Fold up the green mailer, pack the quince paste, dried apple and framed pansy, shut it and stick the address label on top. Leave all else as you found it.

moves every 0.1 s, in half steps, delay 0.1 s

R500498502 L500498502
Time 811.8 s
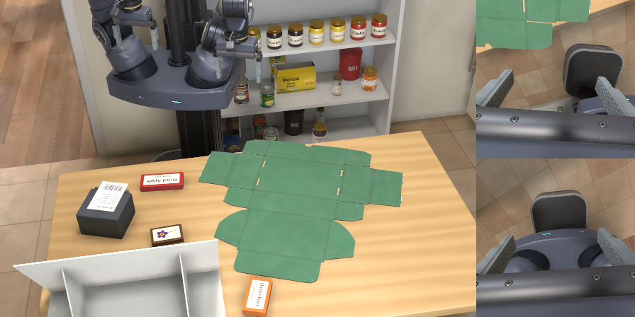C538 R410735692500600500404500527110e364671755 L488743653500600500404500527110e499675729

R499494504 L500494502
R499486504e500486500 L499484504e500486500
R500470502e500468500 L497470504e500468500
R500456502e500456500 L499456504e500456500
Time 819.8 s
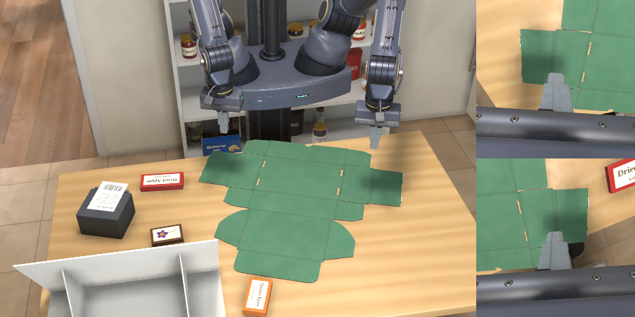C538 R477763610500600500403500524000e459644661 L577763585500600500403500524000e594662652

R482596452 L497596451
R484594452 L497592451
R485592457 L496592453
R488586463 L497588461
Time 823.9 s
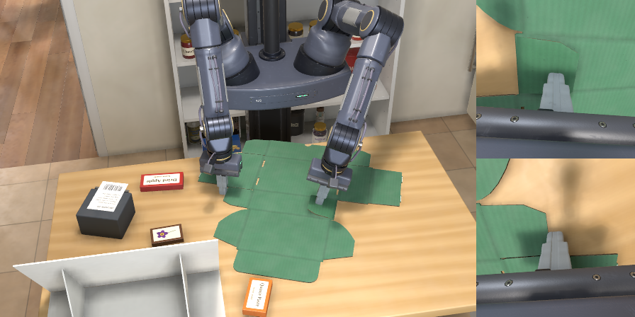C538 R474801594499600500403499524000e468671625 L541800577477597506406476523000e584694628

R521456498
R527456497
R533458496 L498526502
R542462493
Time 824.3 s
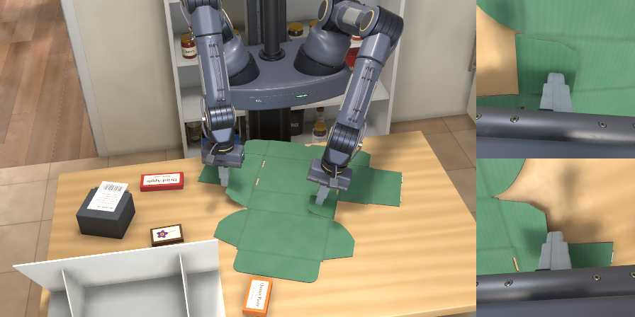C538 R477793593499600500403499524000e469665630 L541800577477597506406476523000e584694628

R550466491
R559476488
R568490486
R566510485498500489500
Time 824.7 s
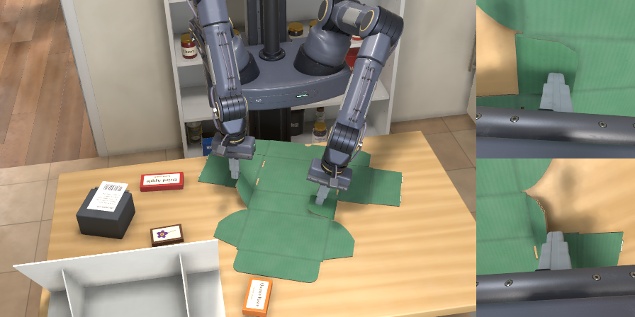C538 R486785591499600500403500524000e473662634 L541800577477597506406476523000e584694628

R559520486495500481500
R553530487494500475500
R551534487493500472500
R541540489494500479500
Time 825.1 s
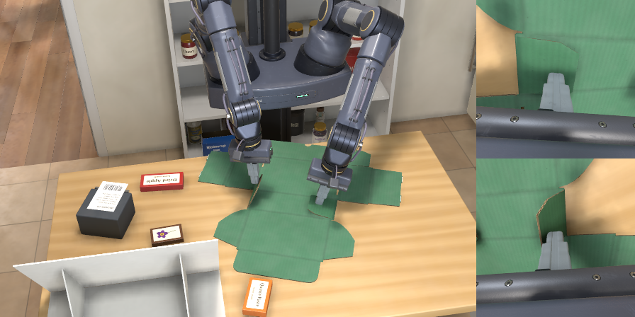C538 R499789588511599498404511524000e474666630 L541800577476597506406476523000e584694628

R534546492495500483500
R521542496
R511534498
R504524499
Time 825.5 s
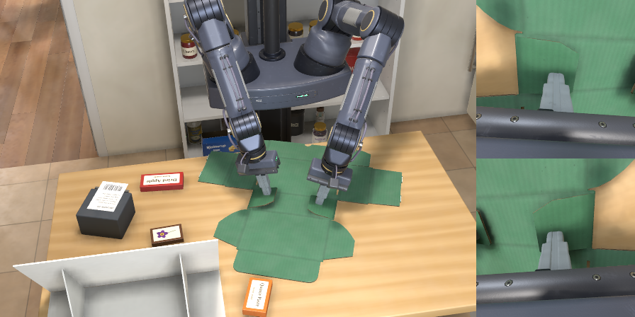C538 R506798586523597494406524523000e470674623 L541800577476597506406476523000e584694628

R500512500 L500520502
R494488501 L506494501
R483460505502500502500 L517462497500500498500
R466440510504500513500 L536438492497500485500
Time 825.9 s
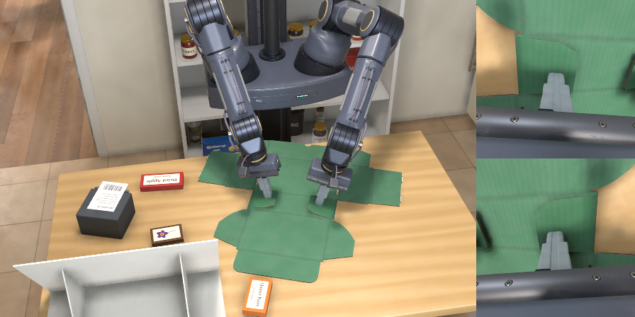C538 R506799586523597494406524523000e470675623 L541799577476597506406476523000e584694628

R450436518506500525500 L550432495492500474500
R433424521507500532500 L565422489491500468500
R427412520507500530500 L570416484493500470523
R445410511505500519500 L535440484495500483500
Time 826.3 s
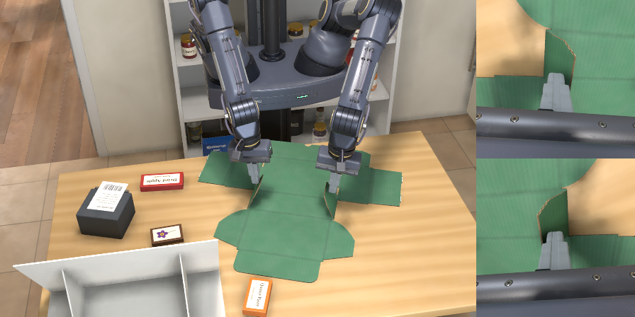C538 R496785588508600498403509524000e474663633 L552785575492600502403492524000e582682633

R464416500503494509500 L496474487499500494540
R446430482502470502500 L475494490500500498540
R414444469500446500500 L473494491500500500529
R395454461500434500500 L482496497
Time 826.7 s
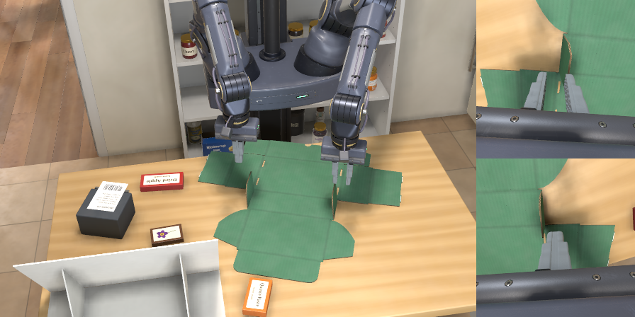C538 R485767588500600500401500514000e468654642 L554777572500600500403500524031e579678635

R393462463500434502500
R401466464500440502500
R410468468500446500500
R429474475500456500500
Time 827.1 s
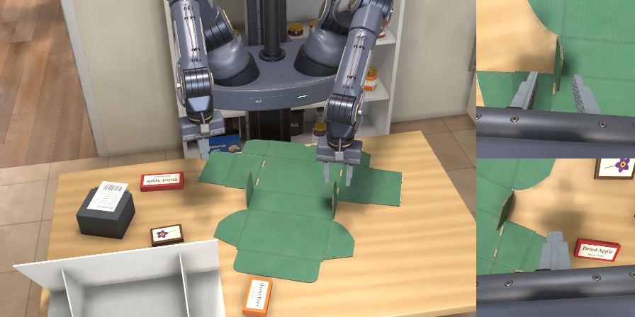C538 R462759579500600500405500467000e453655644 L552777571500600500403500524045e577678634

R445480480500464502500
R470488489500480502500
R490496498500494500500
R502500502
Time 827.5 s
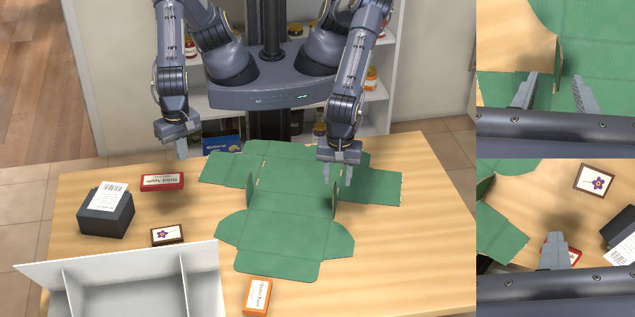C538 R450754575500600500417500444000e447657643 L552777571500600500403500524045e577678634

hold
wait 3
R504500503
hold
hold
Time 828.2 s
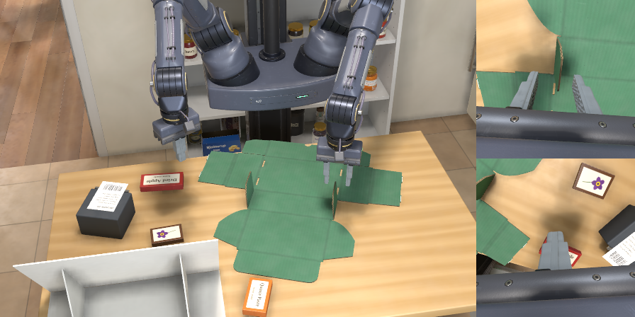C538 R450755575500600500417500444000e447657643 L552777571500600500403500524045e577678634

hold
L502524502498500500497
L502550502
L502564502
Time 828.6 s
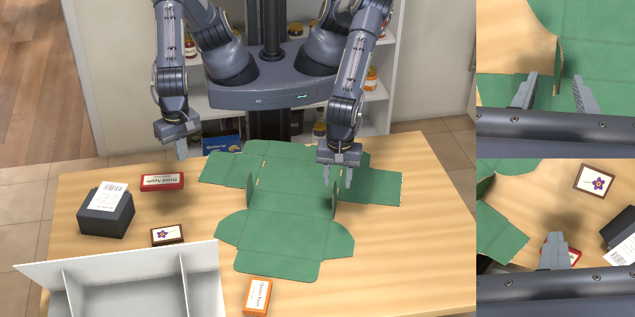C538 R450755575500600500417500444000e447657643 L552780571500600500403500524045e577679634

L502560502
L502554502500500500493
L502544502500500500460
L502526502500500500465
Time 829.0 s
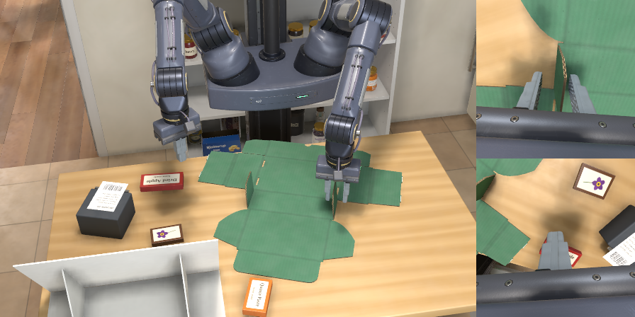C538 R450755575500600500417500444000e447657643 L552793571500600500403500524028e576686630

hold
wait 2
L500498502
L502498502
L506496501500506500500
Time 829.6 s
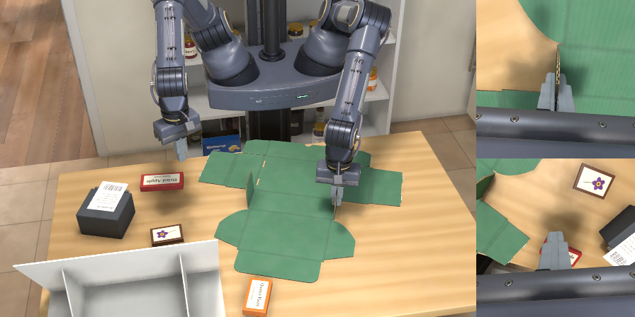C538 R450755575500600500417500444000e447657643 L552795571500600500403500524002e576689629

L513492498500514500500
L519494497500522500500
L521496496500528500500
L518498491500536500500
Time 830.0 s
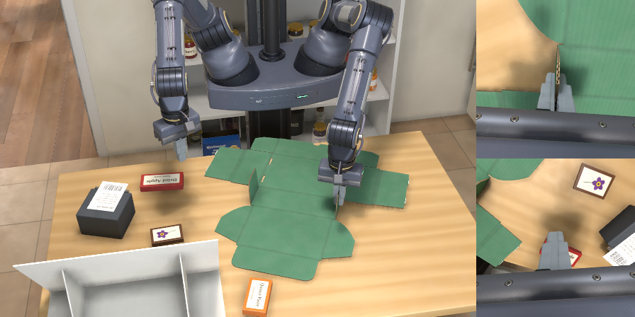C538 R450755575500600500417500444000e447657643 L554794570500600500405500533002e578689629

L508498487498544500500
L493498484498546500500
L475498481500546500500
L463500479500546500500
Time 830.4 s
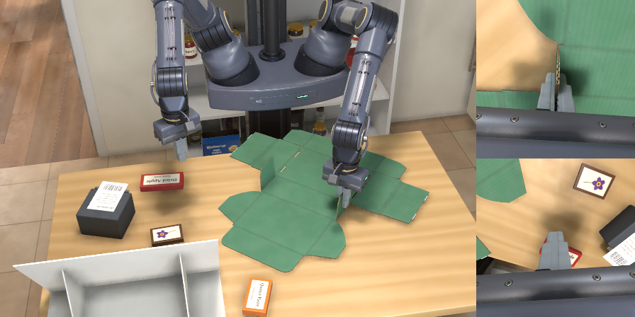C538 R451755575500600500417500444000e447657643 L556794567500600500420500560002e580691628

L458498482498544500500
L458498486498544500500
L457498490500546502500
L454498494500548502500
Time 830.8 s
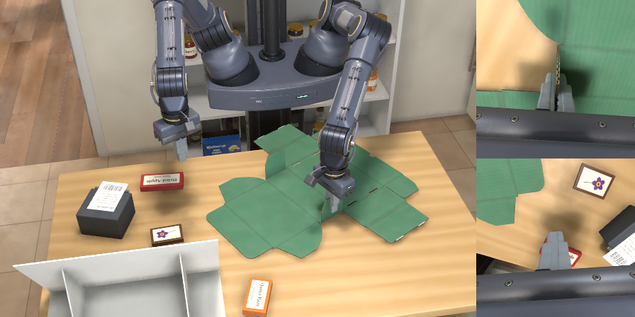C538 R450755575500600500417500444000e447657643 L547794563501600500444500583002e575696626

L453498500500546500500
L453498504498546500500e481518493
L454500508500544502500
L457498513500544502500
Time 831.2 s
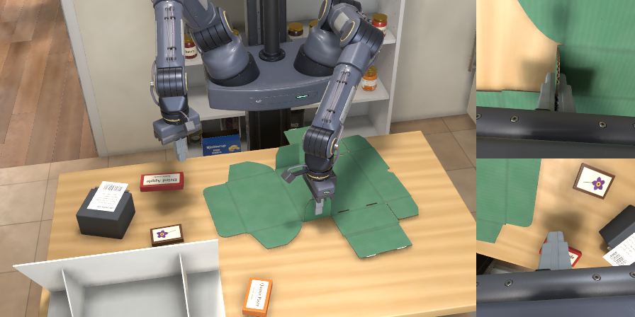C538 R450755575500600500417500444000e447657643 L537794562500600500477500597002e571700624

L454498518500546500500
L456498521500546500500
L459498525500546502500
L460498530500546502500
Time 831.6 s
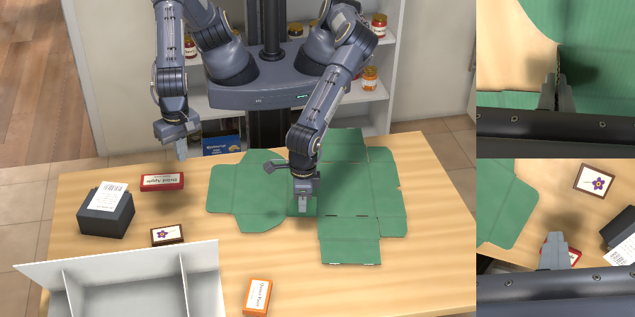C538 R450755575500600500417500444000e447657643 L527794565500600500511500599002e567701624

L466498533500544500500
L465498536500546500500
L467496539500546500500
L466498541500546500500
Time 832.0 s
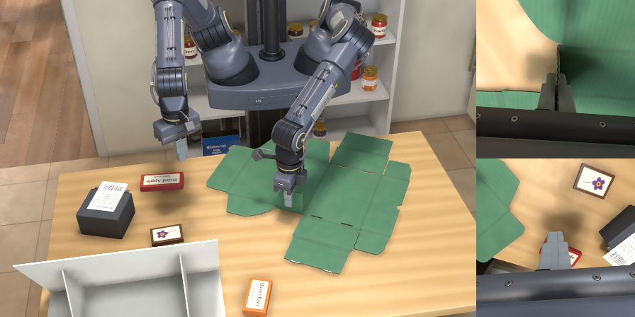C538 R450755575500600500417500444000e447657643 L519794572500600500544500590002e565699625

L468498541500544502500
L468498541500546502500
L468498541500546500500
L466498543500546500500
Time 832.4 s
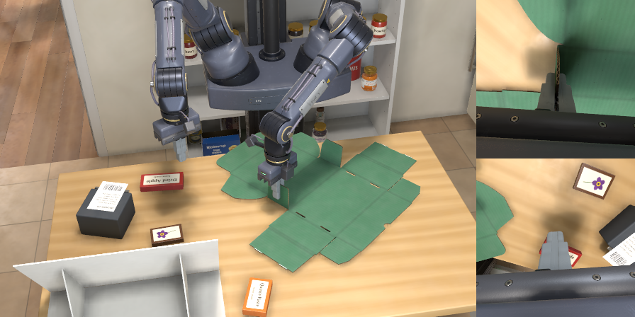C538 R450755575500600500417500444000e447657643 L512794580500600500572500570002e563697625

L468498543500546500500
L470498541500546500500
L475498540502542500500
L477498537500538500500
